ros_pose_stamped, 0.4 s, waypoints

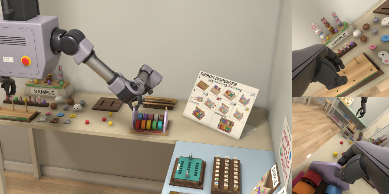R 386 -420 925, 6 6 -100, -10 99 5, 4, tips 15 37 124, 21 56 126, 5 55 125, -12 43 56, -28 40 50. L 312 324 975, 0 0 -100, -100 0 0, 20, tips 15 -29 125, 22 -65 126, 5 -64 125, -11 -40 67, -27 -37 59. Base. Camera -1500 -911 1849, 89 20 -40, 22 -98 0
right_pose: {position: {x: 0.3861, y: -0.4202, z: 0.9254}, orientation: {x: -0.048, y: 0.998, z: 0.028, w: 0.031}}
right_gripper: {position: 0.0037}
right_thumb: {thumb_x: 0.0149, thumb_y: 0.0369, thumb_z: 0.1242}
right_index: {index_x: 0.0212, index_y: 0.0557, index_z: 0.1262}
right_middle: {middle_x: 0.0050, middle_y: 0.0554, middle_z: 0.1247}
right_ring: {ring_x: -0.0117, ring_y: 0.0425, ring_z: 0.0557}
right_little: {little_x: -0.0278, little_y: 0.0404, little_z: 0.0504}
left_pose: {position: {x: 0.3125, y: 0.3235, z: 0.9747}, orientation: {x: -0.707, y: 0.707, z: 0.000, w: 0.000}}
left_gripper: {position: 0.0200}
left_thumb: {thumb_x: 0.0152, thumb_y: -0.0295, thumb_z: 0.1246}
left_index: {index_x: 0.0220, index_y: -0.0646, index_z: 0.1256}
left_middle: {middle_x: 0.0050, middle_y: -0.0644, middle_z: 0.1252}
left_ring: {ring_x: -0.0113, ring_y: -0.0399, ring_z: 0.0665}
left_little: {little_x: -0.0270, little_y: -0.0374, little_z: 0.0594}
base: {forward: 0.0000, left: 0.0000, turn_left: 0.000}

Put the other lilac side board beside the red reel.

right_pose: {position: {x: 0.3874, y: -0.4199, z: 0.9197}, orientation: {x: -0.044, y: 0.998, z: 0.029, w: 0.023}}
right_gripper: {position: 0.0000}
right_thumb: {thumb_x: 0.0204, thumb_y: 0.0689, thumb_z: 0.1082}
right_index: {index_x: 0.0192, index_y: 0.0356, index_z: 0.1170}
right_middle: {middle_x: 0.0050, middle_y: 0.0405, middle_z: 0.1160}
right_ring: {ring_x: -0.0116, ring_y: 0.0426, ring_z: 0.0556}
right_little: {little_x: -0.0275, little_y: 0.0401, little_z: 0.0507}
left_pose: {position: {x: 0.3125, y: 0.3233, z: 0.9748}, orientation: {x: -0.707, y: 0.707, z: 0.000, w: 0.000}}
left_gripper: {position: 0.0202}
left_thumb: {thumb_x: 0.0153, thumb_y: -0.0294, thumb_z: 0.1246}
left_index: {index_x: 0.0221, index_y: -0.0640, index_z: 0.1258}
left_middle: {middle_x: 0.0050, middle_y: -0.0640, middle_z: 0.1254}
left_ring: {ring_x: -0.0113, ring_y: -0.0407, ring_z: 0.0661}
left_little: {little_x: -0.0267, little_y: -0.0375, little_z: 0.0593}
base: {forward: 0.0002, left: -0.0001, turn_left: 0.000}
